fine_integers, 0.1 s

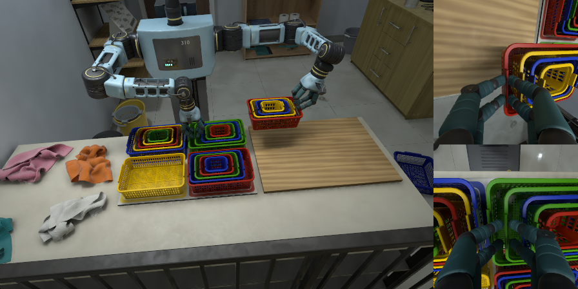R 358 41 83, 0 7 -100, 1 100 7, 8, tips 19 -11 130, 19 13 130, -19 13 131, -19 -12 130. L 361 476 186, 0 -34 -94, 0 -94 34, 0, tips 19 8 130, 19 -6 130, -19 -6 130, -19 8 131. Base. Camera 1191 114 806, -72 2 -70, 7 100 -5
35846,4072,8304,-107,-31362,-1167,787,1865,-1093,12954,1857,1314,13033,-1857,1337,13053,-1857,-1169,12989,36057,47580,18644,27930,-28,-20,0,1856,759,13035,1857,-619,12956,-1857,-608,12959,-1857,769,13057,0,0,0

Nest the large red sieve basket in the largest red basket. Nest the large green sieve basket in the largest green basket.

35789,3797,9052,-108,-31389,303,931,1864,-1190,12953,1857,1287,13043,-1857,1320,13066,-1857,-1192,12986,36046,47581,18699,27870,-27,-19,0,1856,-1490,11633,1857,2187,11154,-1857,2105,11253,-1857,-2718,10270,-1,16,0
